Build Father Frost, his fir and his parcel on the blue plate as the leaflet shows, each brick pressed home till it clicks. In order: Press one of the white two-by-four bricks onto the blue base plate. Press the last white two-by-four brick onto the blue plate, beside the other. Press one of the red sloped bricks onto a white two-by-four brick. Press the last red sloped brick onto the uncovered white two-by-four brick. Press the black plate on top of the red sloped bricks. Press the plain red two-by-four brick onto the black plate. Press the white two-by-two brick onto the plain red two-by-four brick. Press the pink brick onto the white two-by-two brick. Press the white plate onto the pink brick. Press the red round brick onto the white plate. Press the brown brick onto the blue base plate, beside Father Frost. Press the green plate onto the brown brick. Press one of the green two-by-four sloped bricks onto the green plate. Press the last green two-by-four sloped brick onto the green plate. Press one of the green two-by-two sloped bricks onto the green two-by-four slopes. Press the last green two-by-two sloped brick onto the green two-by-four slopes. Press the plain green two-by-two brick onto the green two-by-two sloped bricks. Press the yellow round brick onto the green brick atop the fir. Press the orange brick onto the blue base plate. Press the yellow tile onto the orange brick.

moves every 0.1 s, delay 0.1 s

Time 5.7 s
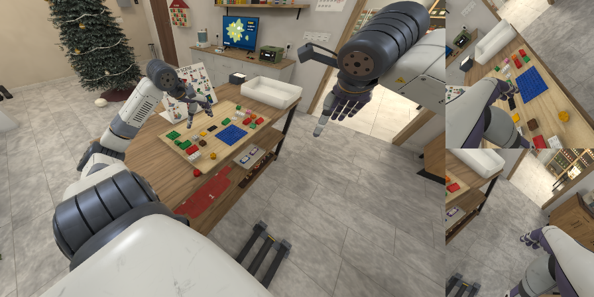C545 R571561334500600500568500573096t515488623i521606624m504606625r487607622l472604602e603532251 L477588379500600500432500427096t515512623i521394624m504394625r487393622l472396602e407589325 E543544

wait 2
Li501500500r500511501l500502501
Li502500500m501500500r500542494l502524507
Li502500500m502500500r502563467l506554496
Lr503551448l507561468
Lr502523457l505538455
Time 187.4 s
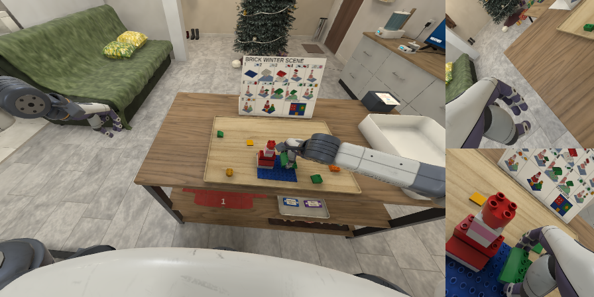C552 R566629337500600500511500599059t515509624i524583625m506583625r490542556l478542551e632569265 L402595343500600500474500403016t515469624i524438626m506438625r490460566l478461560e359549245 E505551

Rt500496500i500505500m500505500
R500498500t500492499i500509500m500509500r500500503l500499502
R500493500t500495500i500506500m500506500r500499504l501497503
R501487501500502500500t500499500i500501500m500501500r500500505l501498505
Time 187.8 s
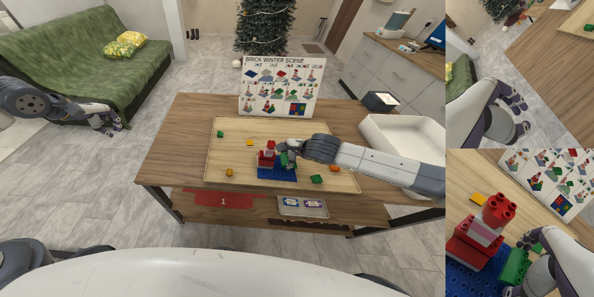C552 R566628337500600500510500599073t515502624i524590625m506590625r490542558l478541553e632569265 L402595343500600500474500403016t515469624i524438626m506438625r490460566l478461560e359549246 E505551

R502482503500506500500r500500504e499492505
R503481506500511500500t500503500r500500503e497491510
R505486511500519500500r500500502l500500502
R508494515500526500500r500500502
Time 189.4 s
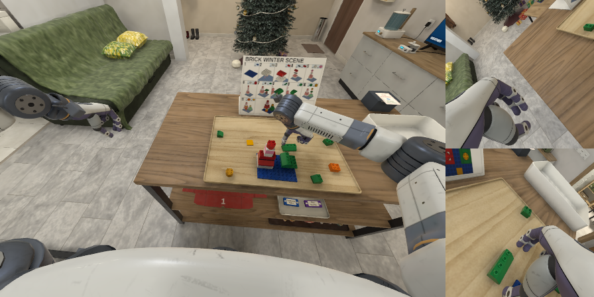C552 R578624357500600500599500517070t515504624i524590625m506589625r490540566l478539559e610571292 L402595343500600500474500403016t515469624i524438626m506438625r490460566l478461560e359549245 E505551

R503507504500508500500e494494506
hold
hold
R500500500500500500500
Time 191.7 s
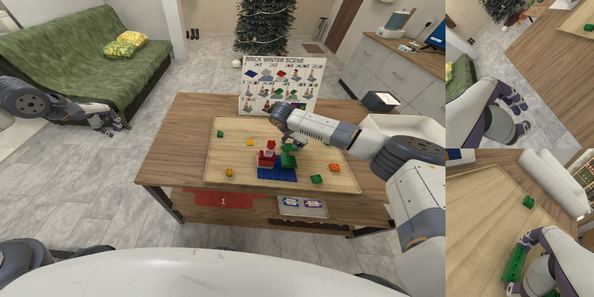C552 R579635359500600500600500503057t515512624i523584625m507584625r490540563l479540556e605572296 L402595343500600500474500403016t515469624i524438626m506438625r490460566l478461560e359549245 E505551

R500483500r500500497l500500498
Ri499475496r500500497l500500498
hold
Rt503544486r500501497l500501498
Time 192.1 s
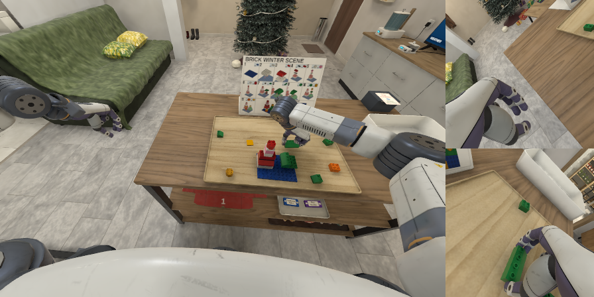C552 R579629359500600500600500503057t515512624i523584625m506584625r490540560l479540554e606570296 L402595343500600500474500403016t515469624i524438626m506438625r490460566l478461560e360549246 E505551

hold
R500497500500499500500
R500491499500498500500r500501499l500501498e504490499
R499485496500492500500e509479498
R498485491500485500500e516477492
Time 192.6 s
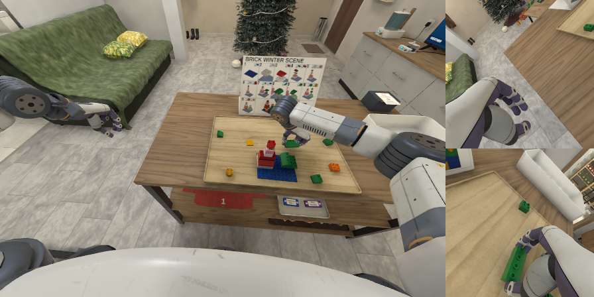C552 R579628359500600500600500504057t515512624i524584625m506584625r490541557l478541552e607569295 L402595343500600500474500403016t515469624i524438626m506438625r490460566l478461560e359549245 E505551

R498487486500477500500r500501499e522483485
R498489483500472500500e526488479
R498490481500468500500e528489475
R497492481500467500500e527491473
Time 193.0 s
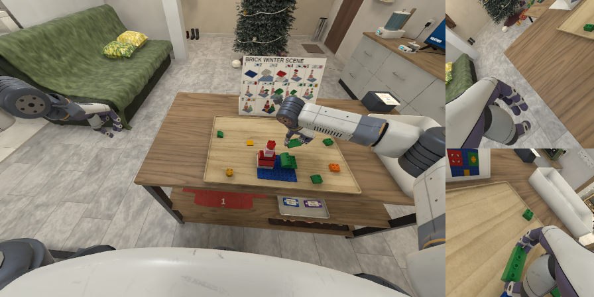C552 R578623354500600500595500530057t515512624i524584625m506584625r490542556l478542551e614562291 L402595343500600500474500403016t515469624i524438626m506438625r490460566l478461560e360549246 E505551

R496493481500467501500
R497495481499468501500
R497496481499467500500
R497497481500467500500
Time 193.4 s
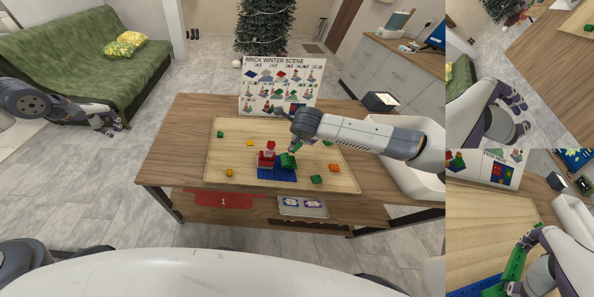C552 R577621347500600500574500568057t515512624i524584625m506584625r490542556l478542550e624560280 L402595343500600500474500403016t515469624i524438626m506438625r490460566l478461560e360549246 E505551

R497499481501467500500
R497501482500468501500
R497503483500470501500
R498506486500475500500
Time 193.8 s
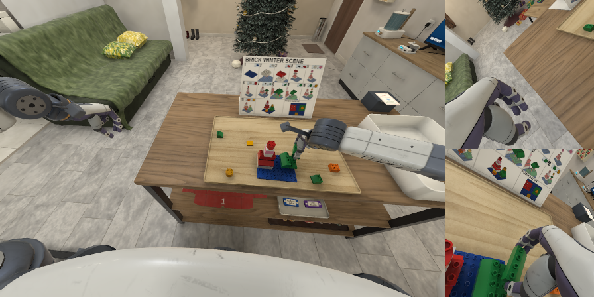C552 R576620340500600500537500593057t515512624i524584625m506584625r490542556l478542550e632558267 L402595343500600500474500403016t515469624i524438626m506438625r490460566l478461560e359549246 E505551

R499511489500482500500
R499516494500489500500
R499515497
R500509499500498500500
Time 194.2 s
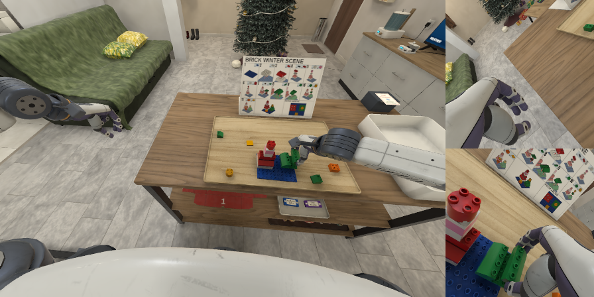C552 R575624336500600500512500599057t515512624i524584625m506584625r490542556l478542550e636559259 L402595343500600500474500403016t515469624i524438626m506438625r490460566l478461560e359549246 E505551

R500503500
hold
hold
R498502501500501500500
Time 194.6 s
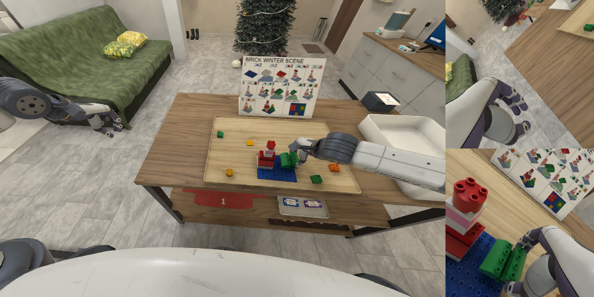C552 R575626335500600500510500600057t515512624i524584625m506584625r490542556l478542550e636560259 L402595343500600500474500403016t515469624i524438626m506438625r490460566l478461560e359549246 E505551

R496504501
R495506500500501500500
R495507499
R498505500
